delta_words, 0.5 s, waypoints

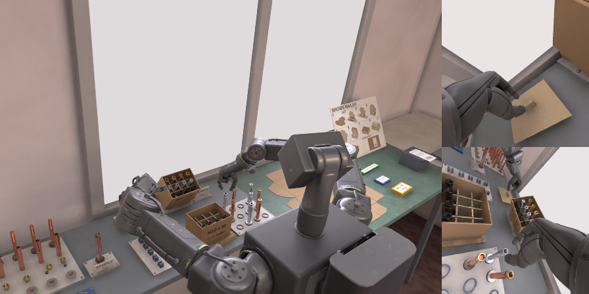R 84 818 1229, 0 100 1, -99 0 13, 13, tips 13 21 105, 13 57 106, 6 36 62, -8 34 55, -18 33 50. L -259 888 1154, -6 100 8, 68 10 -73, 9, tips 13 -24 105, 13 -54 106, 6 -36 63, -8 -34 56, -18 -33 50. Base. Camera 952, 4 46 88, 100 -8 0

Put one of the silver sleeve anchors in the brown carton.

R left 1 down 35 near 1 open 1t500499500i500500500m500500500r500499499l500500499 L right 0t500500500i500500500m500500500r499500500l500500500 B500500500
